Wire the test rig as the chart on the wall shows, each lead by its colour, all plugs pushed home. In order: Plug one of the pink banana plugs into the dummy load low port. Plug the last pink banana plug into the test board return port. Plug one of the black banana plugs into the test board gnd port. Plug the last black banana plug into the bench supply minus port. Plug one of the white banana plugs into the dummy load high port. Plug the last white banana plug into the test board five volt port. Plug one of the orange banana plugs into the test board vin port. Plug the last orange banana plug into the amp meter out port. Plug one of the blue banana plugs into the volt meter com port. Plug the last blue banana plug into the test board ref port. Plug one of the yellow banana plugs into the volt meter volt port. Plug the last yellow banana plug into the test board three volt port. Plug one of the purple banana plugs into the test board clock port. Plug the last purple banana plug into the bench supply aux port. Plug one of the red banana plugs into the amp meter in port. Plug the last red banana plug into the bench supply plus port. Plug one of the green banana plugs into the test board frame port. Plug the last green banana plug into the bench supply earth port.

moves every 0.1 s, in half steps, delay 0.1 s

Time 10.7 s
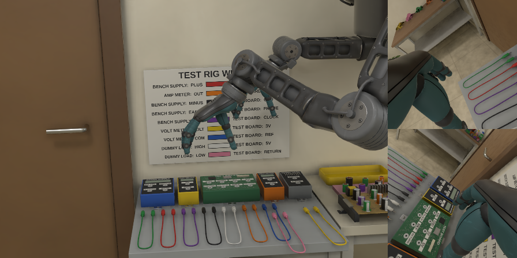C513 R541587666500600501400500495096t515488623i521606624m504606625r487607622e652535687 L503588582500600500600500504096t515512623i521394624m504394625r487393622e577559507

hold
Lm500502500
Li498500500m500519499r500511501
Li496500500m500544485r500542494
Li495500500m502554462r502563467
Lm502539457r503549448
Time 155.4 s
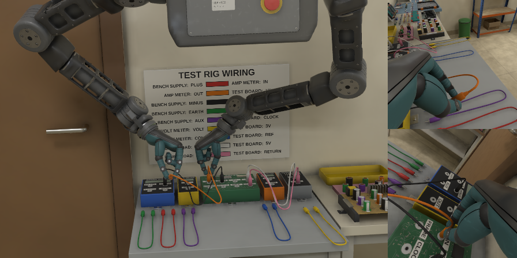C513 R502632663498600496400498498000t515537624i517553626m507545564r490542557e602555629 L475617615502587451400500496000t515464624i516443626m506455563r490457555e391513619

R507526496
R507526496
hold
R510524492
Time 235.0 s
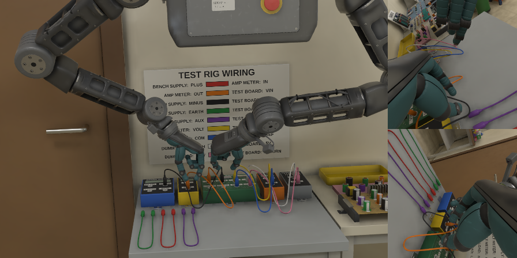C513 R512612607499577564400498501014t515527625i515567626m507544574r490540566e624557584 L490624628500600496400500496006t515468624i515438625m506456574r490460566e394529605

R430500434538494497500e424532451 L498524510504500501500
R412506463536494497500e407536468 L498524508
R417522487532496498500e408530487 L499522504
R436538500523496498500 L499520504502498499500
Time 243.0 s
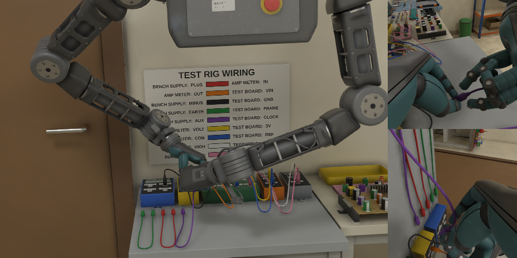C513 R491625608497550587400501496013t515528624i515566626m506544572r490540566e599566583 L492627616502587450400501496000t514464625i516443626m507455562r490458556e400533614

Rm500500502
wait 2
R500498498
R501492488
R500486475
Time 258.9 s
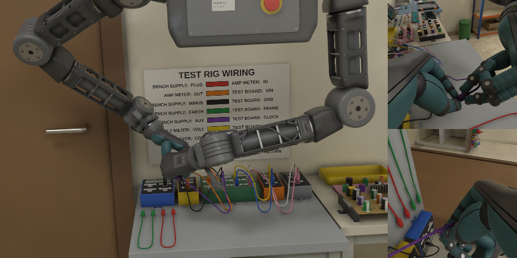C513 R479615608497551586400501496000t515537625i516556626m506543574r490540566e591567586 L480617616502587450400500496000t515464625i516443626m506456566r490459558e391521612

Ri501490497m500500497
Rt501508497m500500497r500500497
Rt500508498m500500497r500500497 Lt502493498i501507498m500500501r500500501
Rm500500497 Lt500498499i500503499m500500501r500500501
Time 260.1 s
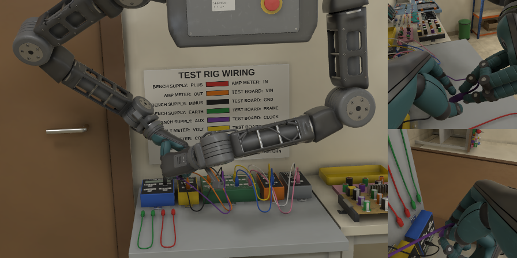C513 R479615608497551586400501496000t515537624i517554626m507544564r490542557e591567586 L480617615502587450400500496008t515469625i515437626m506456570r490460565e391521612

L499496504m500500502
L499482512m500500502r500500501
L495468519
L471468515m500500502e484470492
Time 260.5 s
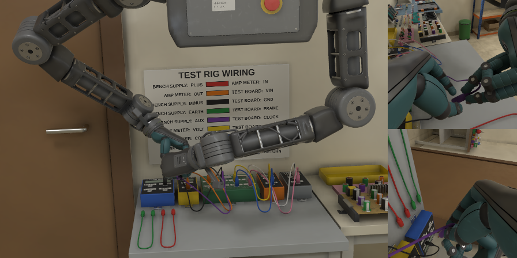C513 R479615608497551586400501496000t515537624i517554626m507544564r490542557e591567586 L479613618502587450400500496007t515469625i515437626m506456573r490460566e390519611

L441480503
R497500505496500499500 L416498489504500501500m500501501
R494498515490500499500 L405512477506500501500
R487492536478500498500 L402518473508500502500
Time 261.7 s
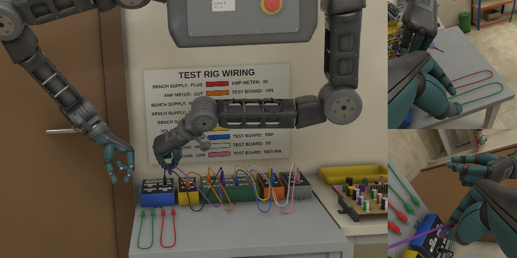C513 R472613629498585553400501496000t515537624i517554626m507544564r490542557e587567602 L441617610501591459400500496006t515469625i515437626m506457574r490460566e380503592

R480490563459500498500 L500500500
R480492563459500500500
R481498565459500500500
R480508561459500500500
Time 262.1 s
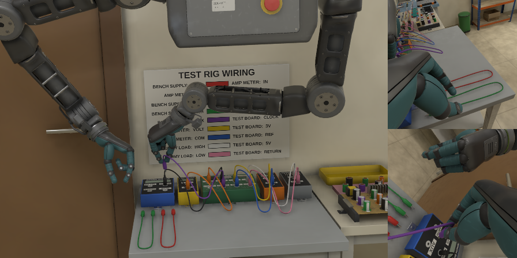C513 R468612641499596527400501496000t515537624i517554626m507544564r490542557e580563616 L440617610501591459400500496006t515469625i515437626m506457574r490460566e380503592

R484520556459500498500
R490540541465500499500
R498554524475502500500
R512548511485502500500
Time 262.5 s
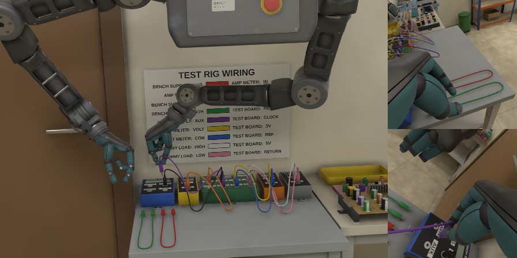C513 R465620649501600503400501496000t515537624i517554626m507544564r490542557e573559623 L440617610501591459400499496006t515469625i515437626m506457574r490460566e380503592

R519532505
R514516503
hold
hold
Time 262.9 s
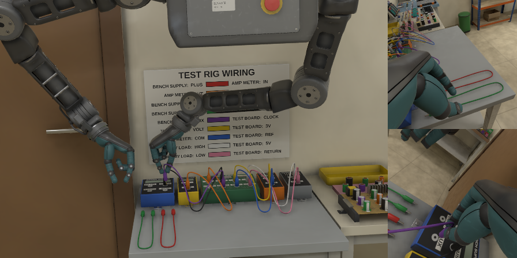C513 R468624650500600500400500496000t515537624i517554626m507544564r490542557e574560623 L441617610501591459400500496006t515469625i515437626m506457574r490460566e380503593

hold
hold
hold
hold
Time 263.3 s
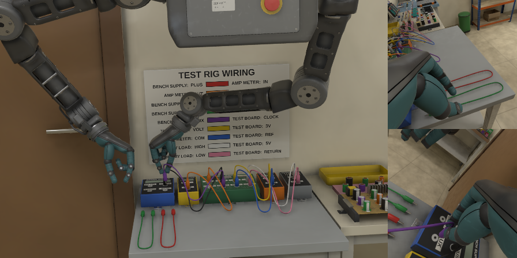C513 R468624650500600500400500496000t515537624i517554626m507544564r490542557e574560623 L441617610501591459400500496006t515469625i515437626m506457574r490460566e380503593

hold
hold
hold
R502508499500500502500
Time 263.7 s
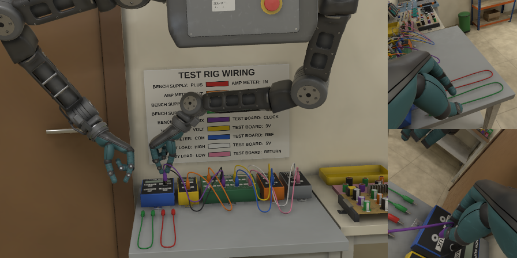C513 R468624650500600500400500496000t515537624i517554626m507544564r490542557e574560623 L441617610501591459400500496006t515469625i515437626m506457574r490460566e380503593

R503516495499500504500
R501518496
R496516501
R493512504e489494510
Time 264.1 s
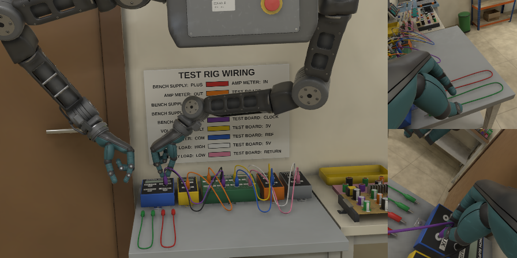C513 R468628649499600500400499496000t515537624i517554626m507544564r490542557e574560622 L441617610501591459400500496006t515469625i515437626m506457574r490460566e380503593

R495512505e494492515
hold
hold
hold
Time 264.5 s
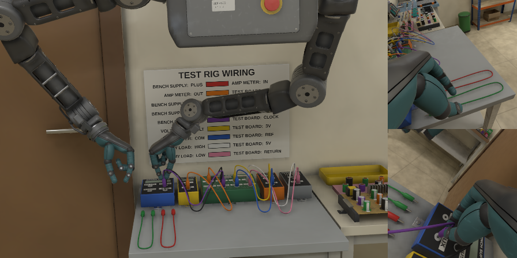C513 R467629650499600500400499496000t515537624i517554626m507544564r490542557e573559624 L441617610501591459400500496006t515469625i515437626m506457574r490460566e380503593

hold
R500502500
R504512499
R509522498
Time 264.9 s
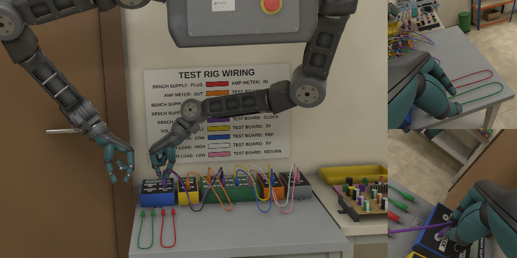C513 R467630650498600500400498496000t515538624i517554626m507544564r490542557e573559624 L440617610501591459400500496006t515469625i515437626m506457574r490460566e380503593

R513528497
R511528497
R513532497
R514534495
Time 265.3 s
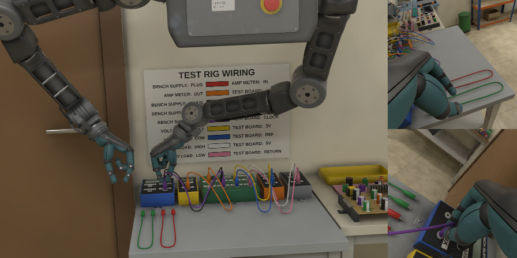C513 R467633650497600500400497496000t515537624i517554626m507544564r490542557e573559623 L440617610501591459400499496006t515469625i515437626m506457574r490460566e380503593

hold
hold
R507514498t501509498i501491497m500500501r500500501
R502502499t501504499i500496498m500500503r500499503e497492514
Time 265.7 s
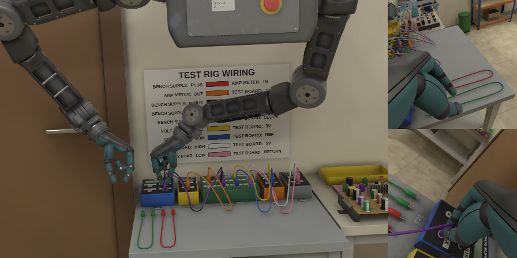C513 R467632650498600500400498496000t515537624i517554626m507544564r490542557e573559623 L440617610501591459400499496006t515469625i515437626m506457574r490460566e380503593

R500500500t501496499i499506499m500500506r500499505e499490520
R500496502t501491500i499512500m500500506r500499506e503490519
R500472502t500490500i498512500m500501504r500499506
R499442504i499508500m500500502
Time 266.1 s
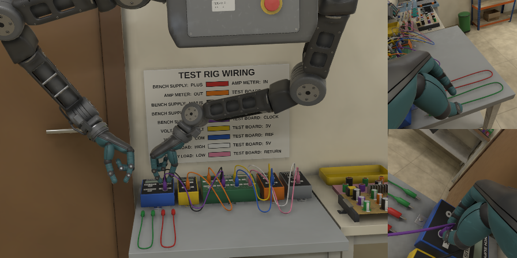C513 R467628650499600500400499496012t515528624i515565626m507545571r490540565e574558627 L440617610501591459400500496006t515469625i515437626m506457574r490460566e380503592

R500424492512500501500t500497500m500500502
R499422471525498500500i500501500r500500501
R501442440533498500500
R502466422537500499500t500501500m500499501
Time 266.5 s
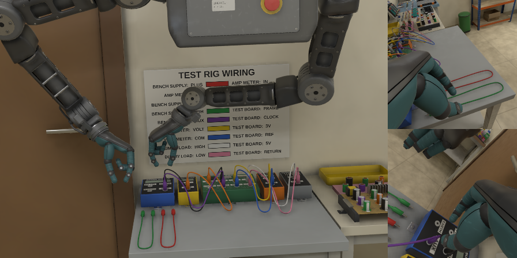C513 R467615645498599515400499495015t515526624i515567625m507545573r490540566e580559625 L441617610501591459400500496006t515469625i515437626m506457574r490460566e380503593

R503482410537500499500
R503492408539500500500
R505496408539500502500
R503498408539500502500e507524409
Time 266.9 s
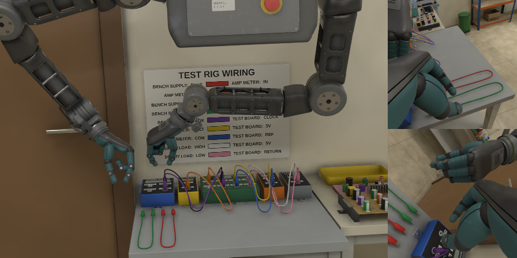C513 R468612627498591541400499495013t515527624i515567626m507544574r490540566e584565611 L440617610501591459400500496006t515469625i515437626m506457574r490460566e380503593

R505498410539500500500 L502500500502500500500
R503498410539500500500 L507500504
R504498414539500500500 L526502513508500500500
R507500415539498500500 L546504522515500500500
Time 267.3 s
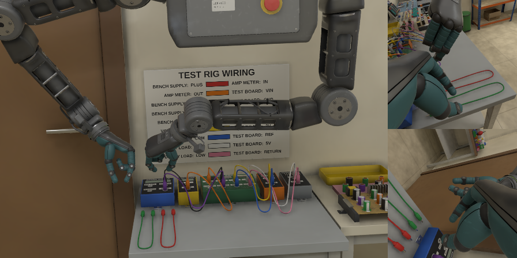C513 R469611609497577564400500496013t515527624i515567626m507544574r490540566e584568594 L443617612501592461400499496006t515469625i515437626m506457574r490460566e381503593

R517500418539498500500e500500452 L558504525516500500500
R525502426539500500500e503500464 L559504526516500500500
R533520459535500501500e509500482 L558502525515500500500
R534538490529500501500e511500499 L550502523514500502500
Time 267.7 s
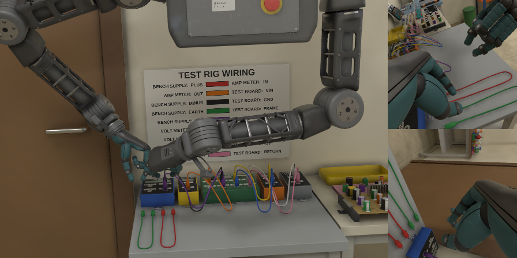C513 R474612595497557582400501495013t515527624i515567626m507544574r490540566e585568586 L455618617501596472400500496006t515469625i515437626m506457574r490460566e382507596

R525542508516500500500 L543502524512500501500
R508532508 L540504521513500499500e509512523
R499518504 L557512527518500501500
L575522538524500502500
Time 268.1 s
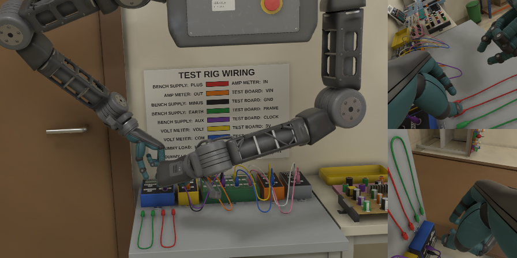C513 R476618596497551586400501495013t515527624i515567626m507544574r490540566e585567587 L464619623500598482400500496006t515469625i515437626m506457574r490460566e384510601

L571542539525500500500
L546558528523500500500
L518556517516500500500
L506540510512500501500
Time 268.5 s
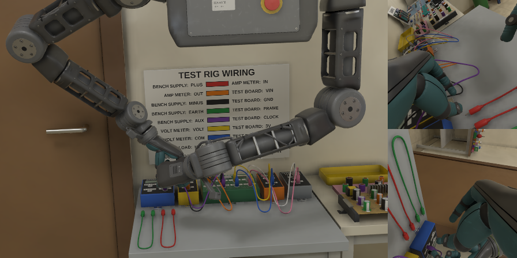C513 R477618596497551586400501495013t515527624i515567626m507544574r490540566e585567587 L475631630500600498400500496006t515469625i515437626m506457574r490460566e390521608

L499520504
hold
L498500500
hold
L499502496
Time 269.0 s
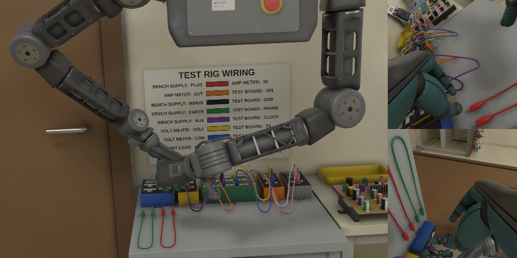C513 R477618597497551586400501495013t515527624i515567626m507544574r490540566e585567587 L475632630500600500400500496006t515469625i515437626m506457574r490460566e391522608

L501510471
L503520447
L505524431
L504526435
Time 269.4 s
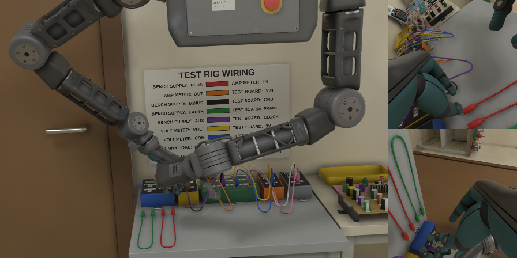C513 R477618596497551586400501495013t515527624i515567626m507544574r490540566e585567587 L476635623500600500400500496006t515469625i515437626m506457574r490460566e391524603

L502540459
L500554485
L500550506
L500536515
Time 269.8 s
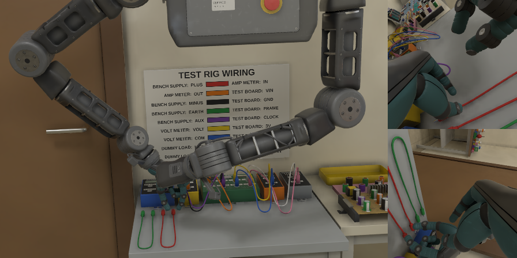C513 R477618597497551586400501495013t515527624i515567626m507544574r490540566e585567587 L476644616500600500400500496006t515469625i515437626m506457574r490460566e394530603

L498518532
L500506548
L498502555
L498502547
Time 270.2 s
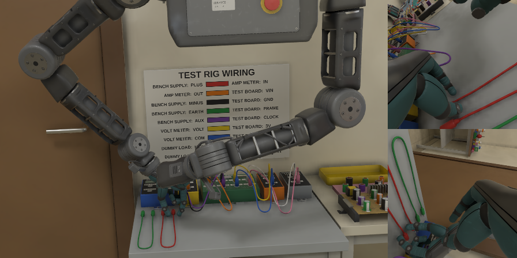C513 R477618597497551586400501495013t515527624i515567626m507544574r490540566e585567587 L476647623500600500400500496006t515469625i515437626m506457574r490460566e397529613

L498504531
L499508512e508500518
Le503504503
R502500499 Lt500500499
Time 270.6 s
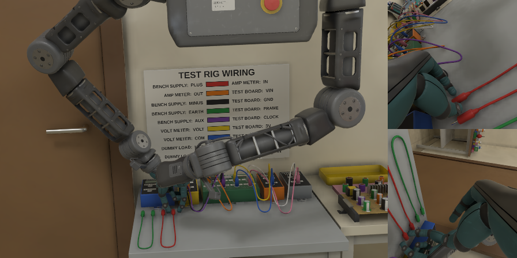C513 R477618597497551586400501495013t515527624i515567626m507544574r490540566e585568587 L476648629500600500400500496006t515469625i516438625m506457574r490460566e399528618

hold
hold
L499504498500500500500
Lt500496500i500504500
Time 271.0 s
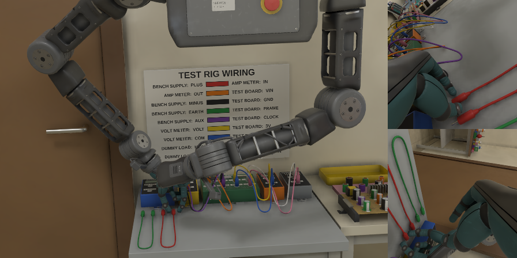C513 R477618596497551586400501495013t515527624i515567626m507544574r490540566e585568587 L476648629500600500400500496006t515469624i516438625m506457574r490460566e399528619

hold
Lt500496500i501505500
Lt500496500i501506500
Li501506500
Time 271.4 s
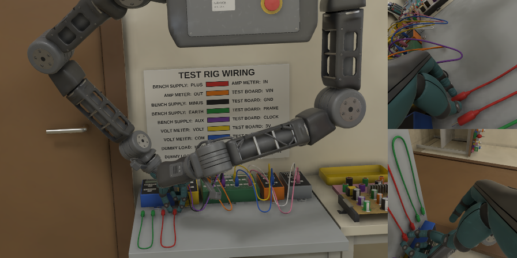C513 R477618596497551586400501495013t515527624i515567626m507544574r490540566e585568587 L476648629501600500400501496001t515465624i516441626m506457574r490460566e399528619

L495506497i501505498
Lt501491498i502511497m500500498r500500498
Lt501488496i502514495m500500497r500500497
L496504493m500500497r500500497
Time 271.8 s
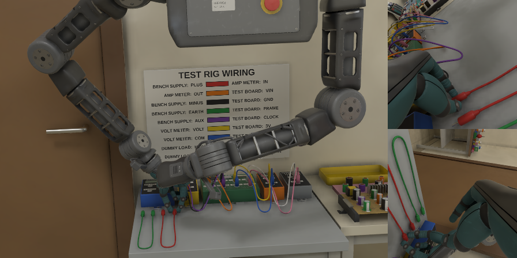C513 R477618597497551586400501495013t515527624i515567626m507544574r490540566e585568587 L476648629501600500400501496000t515464625i516442626m506457573r490460565e399528619

R500502502 L496500483m500500497r500500497
R499502504 L497494472498500501500m500500497r500500497
R499504506 L499482465490500499500m500500497r500500497
R500504508502500500500 L499472471482500499500e489482503
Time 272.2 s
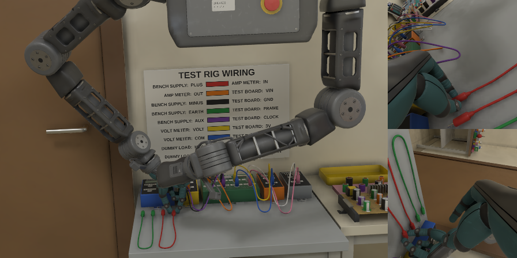C513 R477619597497551586400501495013t515527624i515567626m507544574r490540566e585568587 L476647625500600499400500496000t515464624i516443626m507456569r490460561e397528615

R501506511 L501464480473500499500m500500497r500499497e491482504
R500506506 L503458482468500498500e491484502
R500506506500500502500 L503456486466500497500m500500497r500499498
R500504508 L502456490466500497500
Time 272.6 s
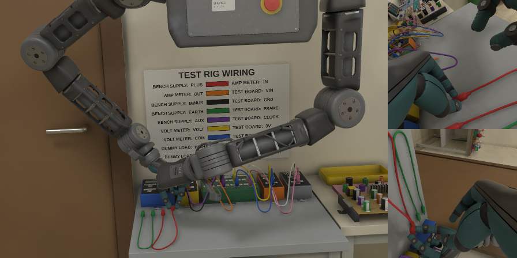C513 R477620599496550586400501495013t515527624i515567626m507544574r490540566e585568588 L476638619501597476400500496000t515464624i516443626m507456566r490459558e395524616

R502506509 L501456488466500497500m500499498r500499498
R500506506 L501458490468500498500
R500504506 L500464492471500499500
R500502506 L501474494479500501500
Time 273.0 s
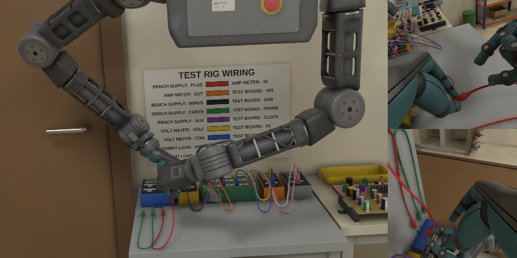C513 R477621600496550586400500495013t515527624i515567626m507544574r490540566e585568589 L476629616502589455400501496000t515464624i516443626m507455564r490458556e394522616

L501488496487500501500
hold
hold
hold
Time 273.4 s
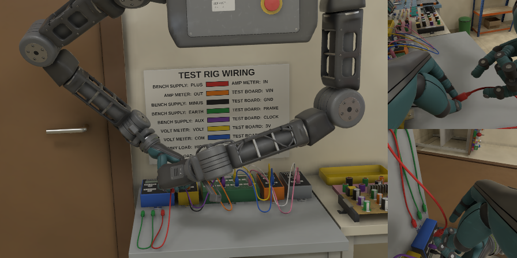C513 R477621601496550586400500495013t515527624i515567626m507544574r490540566e585568589 L476627615502587450400500496000t515464624i516443626m507455564r490458556e394522617

hold
R494516523t500505500i500495500
R489528543
R491522537t500505500i500494500
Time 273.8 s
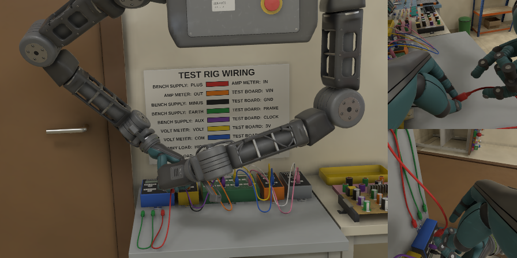C513 R476623604496550586400501495010t515530624i515565626m507544574r490540566e584568591 L476627615502586450400500496000t515464624i516443626m507455564r490458556e394522617

Rt500504500i501494500
Rt500504500i501494500
R500500500t500504500i501494500
Rt500504500i501494500
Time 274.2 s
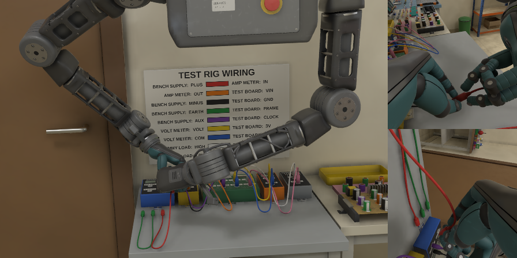C513 R476625607496550586400500495001t515535624i516557626m507544574r490540566e583568591 L476627615502587450400500496000t515464624i516443626m507455564r490458556e394522617

Rt500504500i501494500
Rt500502499i500496498
Rt500506498i501493497m500500499r500500498
Rt501511497i502489496m500500497r500500497 L499500498
